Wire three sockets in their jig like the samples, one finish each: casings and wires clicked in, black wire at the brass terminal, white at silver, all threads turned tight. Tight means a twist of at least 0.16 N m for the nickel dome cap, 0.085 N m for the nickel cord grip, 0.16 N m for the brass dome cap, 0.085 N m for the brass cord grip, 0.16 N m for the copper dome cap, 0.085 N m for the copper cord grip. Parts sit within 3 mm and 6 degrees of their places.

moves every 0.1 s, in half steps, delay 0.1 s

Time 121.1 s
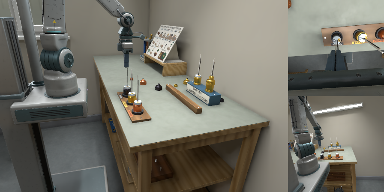C523 R480564496500600500531500405002e414453469

hold
R500506500
R500502500500500500524
R500500500
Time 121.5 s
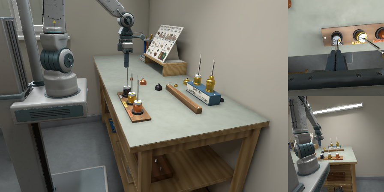C523 R480564496500600500531500405003e414453470

hold
hold
hold
hold
R500474500
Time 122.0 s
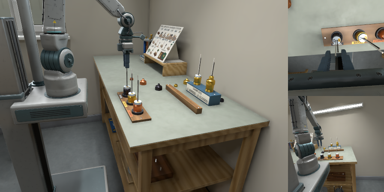C523 R480564496500600500531500405026e414453469

R505454503500496500500
R529460518498476504500
R557488537494450508500e529516615
R588514561490426510500
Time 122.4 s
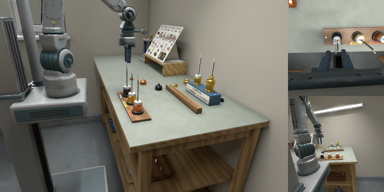C523 R484557498499600500541500409026e414453467

R603530571489412512500
R610540570487408511500
R613542572486406509540
R612540575486404506540
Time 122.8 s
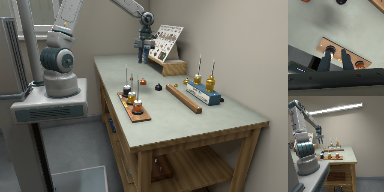C523 R502562509493599490581500442026e429463499

R612538575485404503528
R613538576485406499500e572578561
R614538579484406496500e565578553
R611536580486404492500e559576543
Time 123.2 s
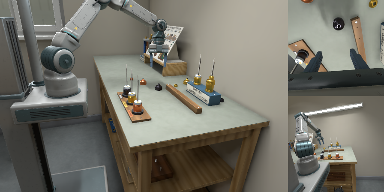C523 R528571526502597476599501512068e447479514

R611536580487404491500
R612536578489404487500
R613534581490404485500
R612534583492404482500
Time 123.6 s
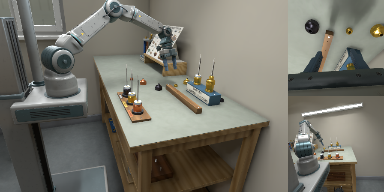C523 R548578539521594474576501565068e459494520

R611534582494406481500
R605532579497408480500
R596532571500416482500
R572536552501438485500
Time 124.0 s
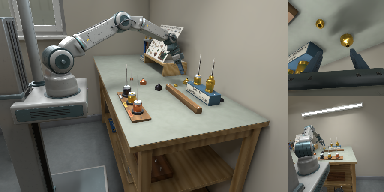C523 R573587556545589493514501599068e471508520

R544540533503462490500
R520526518503480495500
hold
hold
